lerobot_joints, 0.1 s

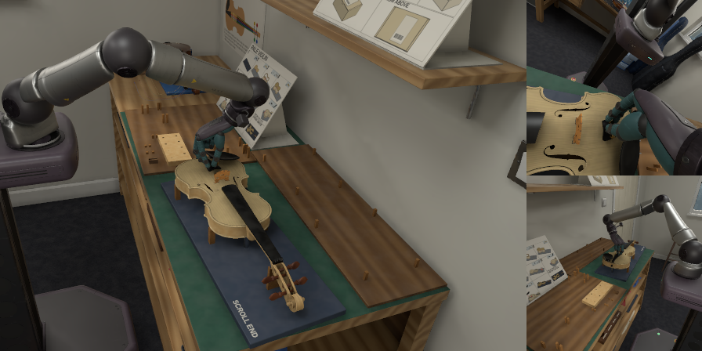R joints 44 60 51 73 -28 100 -151, 491 -133 138, 1 -1 -100, -93 38 -1, 5, tips 15 36 126, 24 52 126, 7 59 126, -10 40 66, -21 39 60. Torso joints 708. Base. Camera 150 -1195 775, 37 77 -52, 92 -39 8
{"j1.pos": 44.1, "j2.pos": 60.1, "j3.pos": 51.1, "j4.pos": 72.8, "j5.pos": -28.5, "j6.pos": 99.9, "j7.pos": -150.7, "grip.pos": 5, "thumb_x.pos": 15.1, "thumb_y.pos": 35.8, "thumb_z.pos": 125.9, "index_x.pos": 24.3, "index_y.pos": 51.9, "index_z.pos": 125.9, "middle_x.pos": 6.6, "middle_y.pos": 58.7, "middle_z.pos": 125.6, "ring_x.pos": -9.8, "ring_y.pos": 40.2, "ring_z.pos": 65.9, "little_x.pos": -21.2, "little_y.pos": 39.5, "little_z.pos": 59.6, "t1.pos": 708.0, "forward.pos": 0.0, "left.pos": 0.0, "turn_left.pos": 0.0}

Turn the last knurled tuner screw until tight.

{"j1.pos": 46.5, "j2.pos": 60.2, "j3.pos": 50.2, "j4.pos": 73.1, "j5.pos": -22.6, "j6.pos": 96.4, "j7.pos": -141.9, "grip.pos": 0, "thumb_x.pos": 16.0, "thumb_y.pos": 45.8, "thumb_z.pos": 121.9, "index_x.pos": 23.3, "index_y.pos": 50.9, "index_z.pos": 123.9, "middle_x.pos": 5.6, "middle_y.pos": 52.7, "middle_z.pos": 123.6, "ring_x.pos": -9.8, "ring_y.pos": 40.2, "ring_z.pos": 62.9, "little_x.pos": -21.2, "little_y.pos": 39.5, "little_z.pos": 56.6, "t1.pos": 707.7, "forward.pos": 0.0, "left.pos": -0.1, "turn_left.pos": 0.0}
